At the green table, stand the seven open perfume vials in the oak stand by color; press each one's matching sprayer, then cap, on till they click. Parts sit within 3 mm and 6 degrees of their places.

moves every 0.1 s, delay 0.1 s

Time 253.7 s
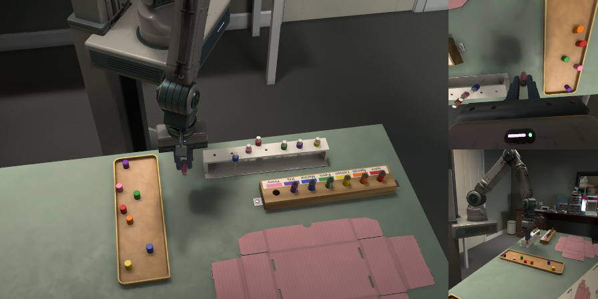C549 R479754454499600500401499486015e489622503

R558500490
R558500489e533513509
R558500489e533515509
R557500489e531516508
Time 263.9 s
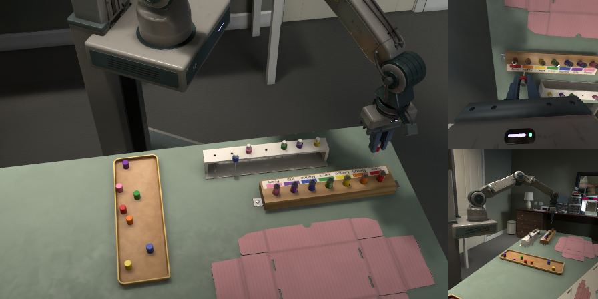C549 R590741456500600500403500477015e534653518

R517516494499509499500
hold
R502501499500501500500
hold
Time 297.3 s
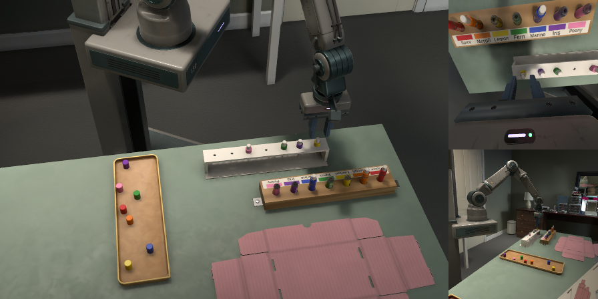C549 R557752479500600500401500486028e525630532

R500524500
R500525500
R500515499
R500506500
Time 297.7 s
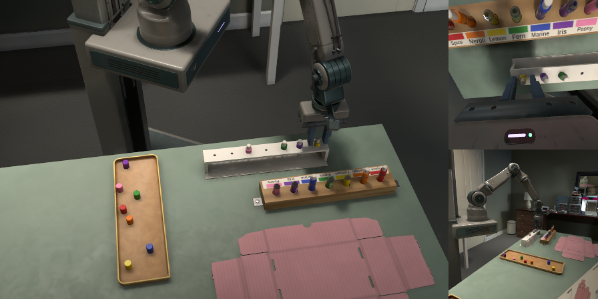C549 R557760479500600500401500486028e527635529

hold
hold
R500499500500500500472
hold
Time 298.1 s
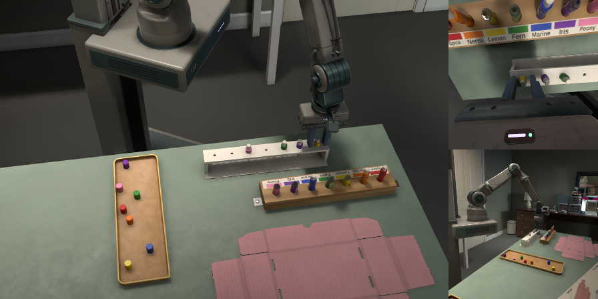C549 R557761479500600500401500486016e528635529

hold
hold
R500498500
R500489500
R500477500
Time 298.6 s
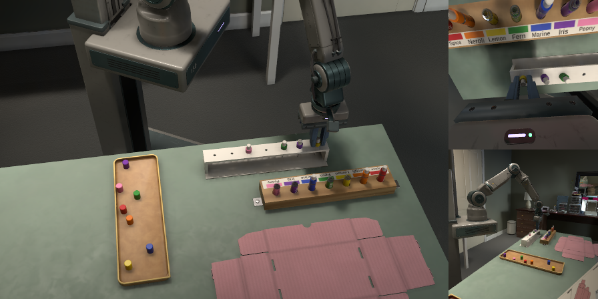C549 R557759479500600500401500486015e527634530

R500464499
R501457497
R508462485
R517474472
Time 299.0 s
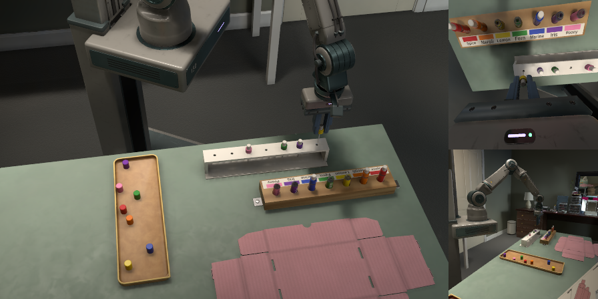C549 R558744477500600499401500485015e522627533

R523489460
R525497456
R525501456
R524503458
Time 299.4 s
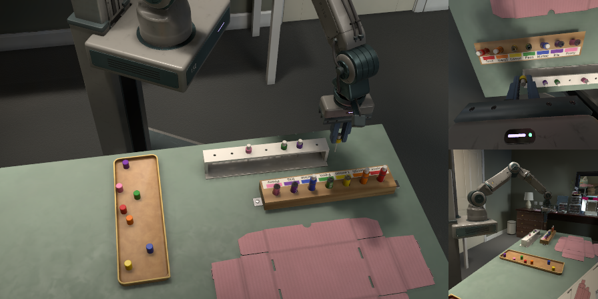C549 R568741460500600500401500485015e527637524

R517509469
R510514482
R504511493
R501505498
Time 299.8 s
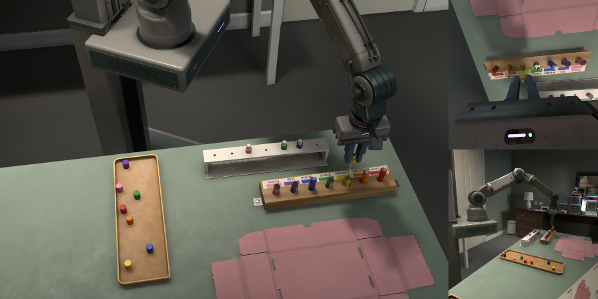C549 R573745451500600500401500485015e529646517

hold
R500500501
hold
hold
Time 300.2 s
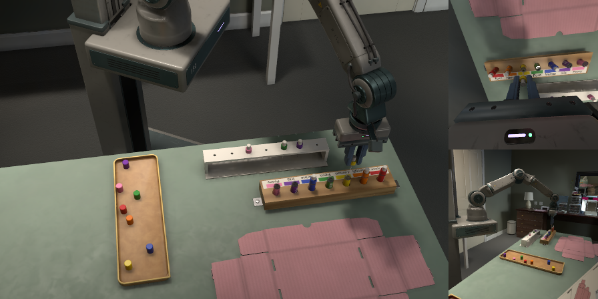C549 R573745451500600500401500485015e529646517

hold
R500502500
R500505500
R500509501
R500513501
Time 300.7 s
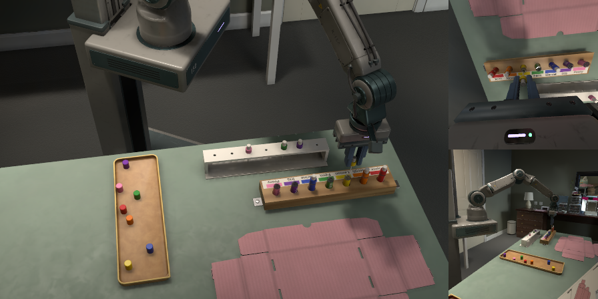C549 R573747451500600500401500485015e530647517

R500518500
R500521499500500499500
R500519500
R499516500
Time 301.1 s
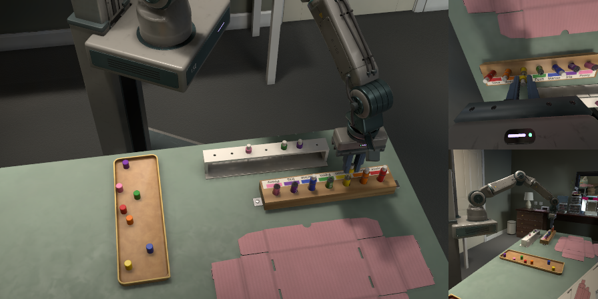C549 R573755451501600500401501485015e531650515

R499511501
R499508500
R499506500
R499507501
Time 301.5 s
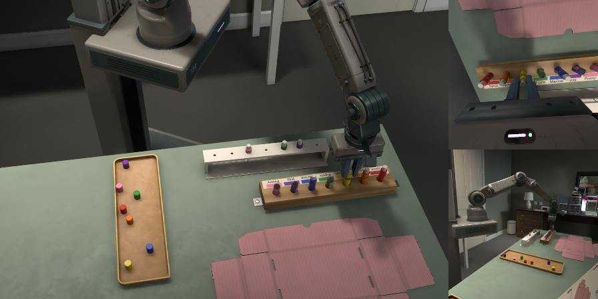C549 R572758452501600500401501485015e531652514

hold
hold
hold
R499508501
R499513502
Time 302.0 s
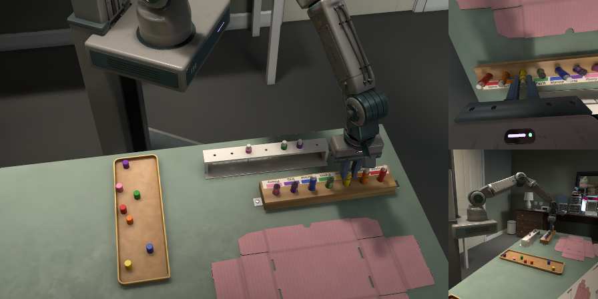C549 R572759452501600499401501485015e531652514

R498516502
R498519502
hold
R498516503
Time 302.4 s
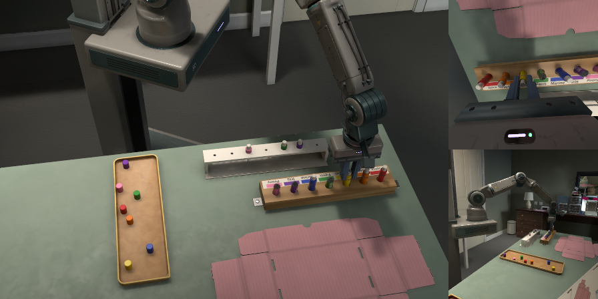C549 R572760452502600499401502485015e532653514

R499509501
R501502500
R501501500
hold
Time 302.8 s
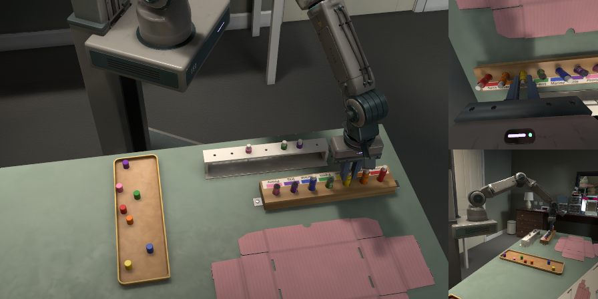C549 R573760451501600500401501485015e532653514

R500500500
hold
hold
R500500500500500500513
hold
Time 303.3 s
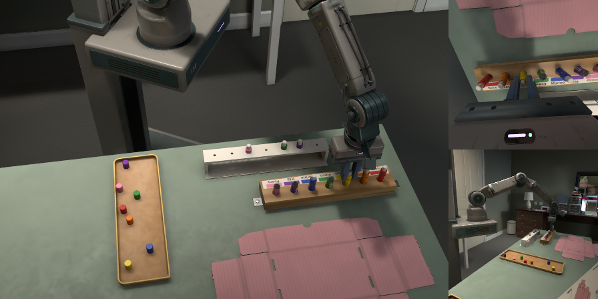C549 R573760451501600500401501485027e532653514

hold
R500500500
R499493501e501497504
R498481502
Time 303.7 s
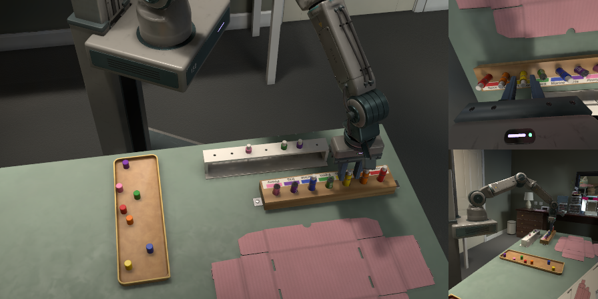C549 R573759452501600500401501485028e532653514

R491469506
R480463513
R468467521
R460477527
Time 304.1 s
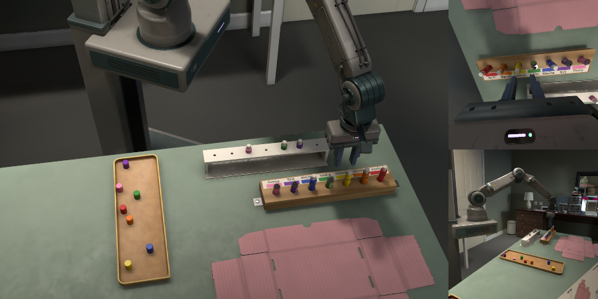C549 R563745458501600499401501485028e527639520

R455489530
R453497531500500501500
R452504531
R454510530
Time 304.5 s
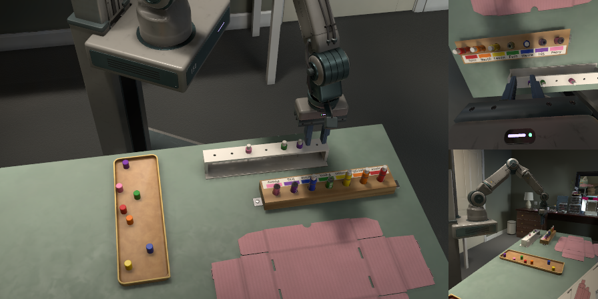C549 R547744468501600499401501486028e518625527

R462516525
R475522516
R487520508
R495511503
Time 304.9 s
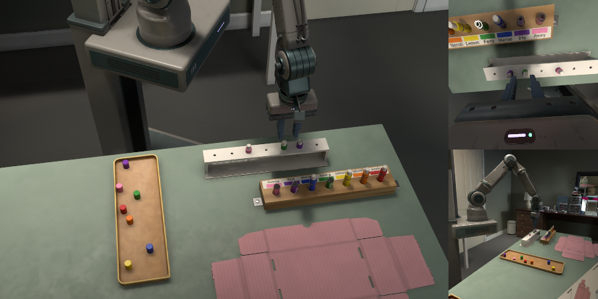C549 R535751475500600499401500486028e514623527

hold
hold
hold
hold
hold
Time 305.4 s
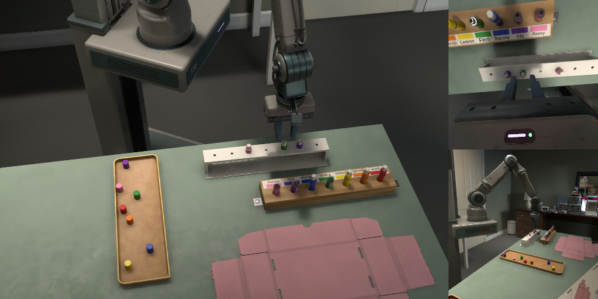C549 R535752476500600499401500486028e515623527

R500513499
R501525499e513516490
R500526499e512516490
R501515500e507509493
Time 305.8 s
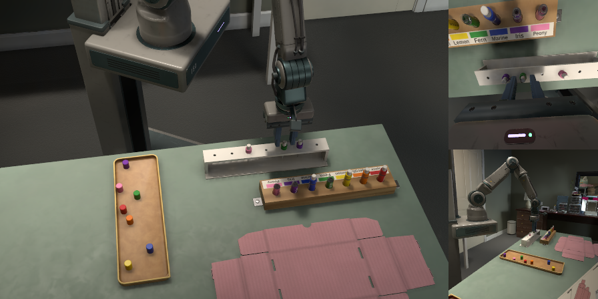C549 R535759475500600499401500486028e518628524

R499506500
R500502500
hold
R500499500500500500472
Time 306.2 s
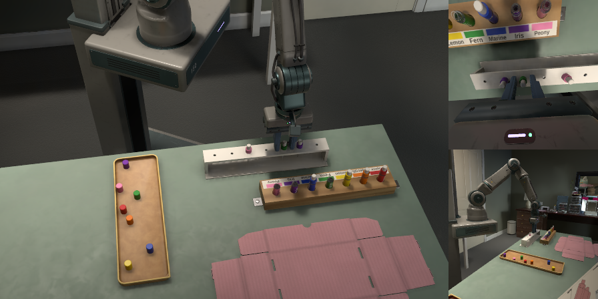C549 R535761476500600499401500486028e519628523

R500499500
hold
hold
R500498500
R500487500
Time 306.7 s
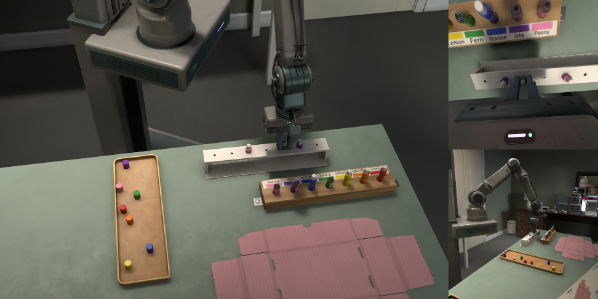C549 R535760476500600499401500486015e519628523

R500474500
R502460499
R505454495
R517463483
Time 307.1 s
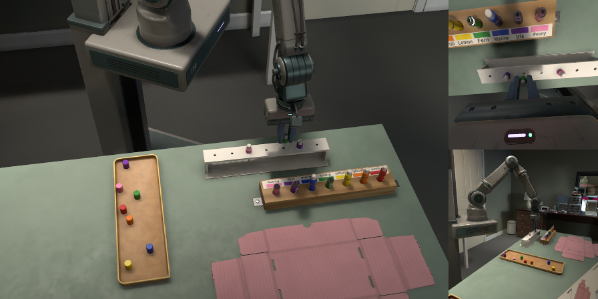C549 R536749475500600499401500486015e514621529

R529479470
R537494462
R540499460
R539500461
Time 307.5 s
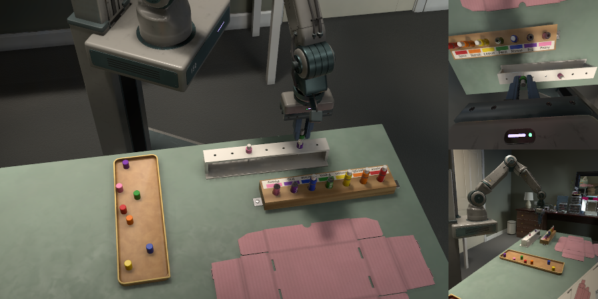C549 R548741464500600500401500486015e519628525

R537502463
R528509472
R517515483
R507512493
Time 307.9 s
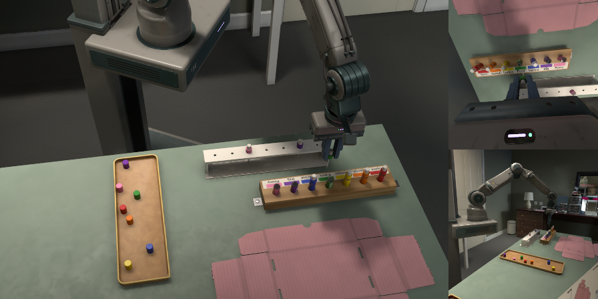C549 R561743451500600500401500485015e525639517

R502505497
hold
R500500501
hold
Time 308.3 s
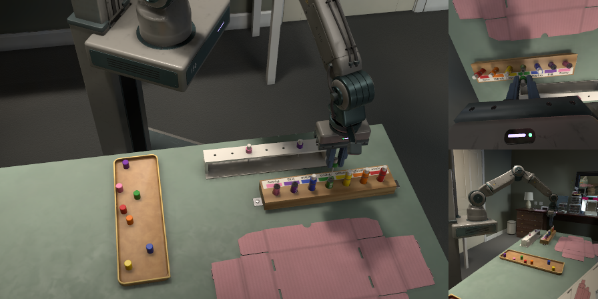C549 R562745449500600499401500485015e525641516

hold
R500500500
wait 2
R500502500
R500504499500500499500
R500509499
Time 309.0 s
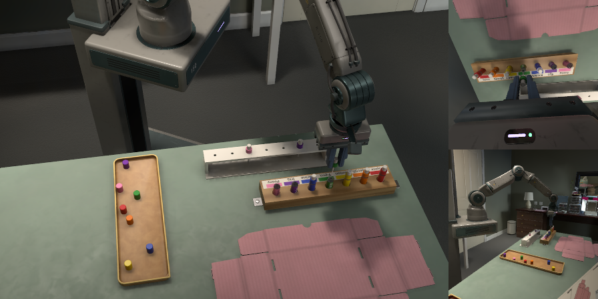C549 R562746450500600499401500485015e525641516

R499513500
R500519501
R500521500
R500519499
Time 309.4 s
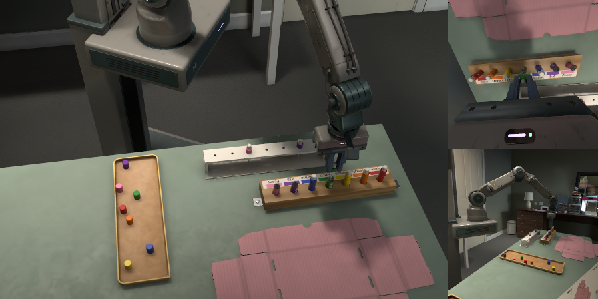C549 R562752450501600500401501485015e527644514

R499515500
R499511501
R499508501
R500506500
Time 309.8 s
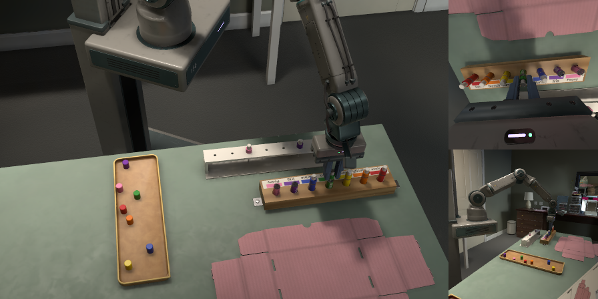C549 R562758450501600499401501485015e527646513

R499506501
R499506501
R500502500
R500502500
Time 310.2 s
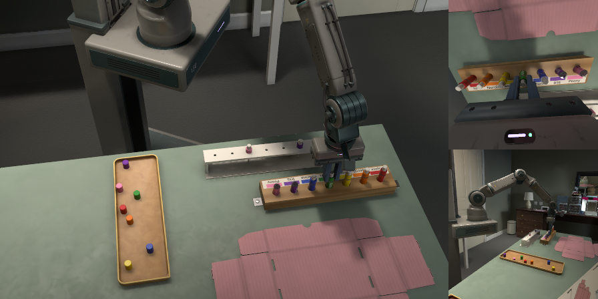C549 R561759450501600499401501485015e528647513

hold
hold
R499507501
R499512501
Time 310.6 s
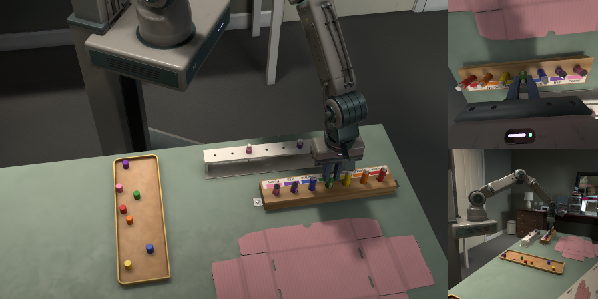C549 R562759450501600499401501485015e528647513

R498515502
R498517502
hold
R498513502
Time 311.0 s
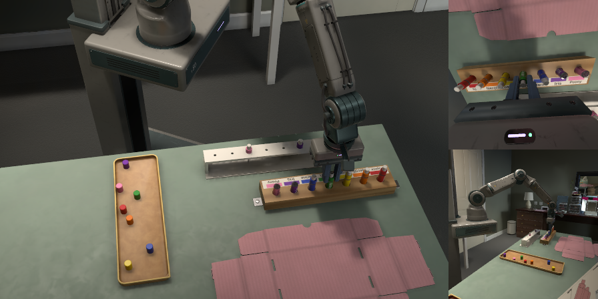C549 R562760450502600498401502485015e528648512

R499506501
R500499499
R501498499
Re502502502
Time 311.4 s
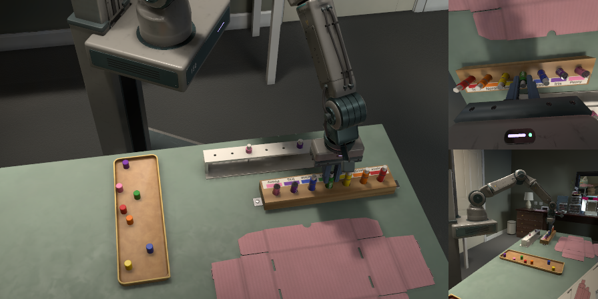C549 R562760449501600499401501485015e528648512

hold
R500499500
hold
hold
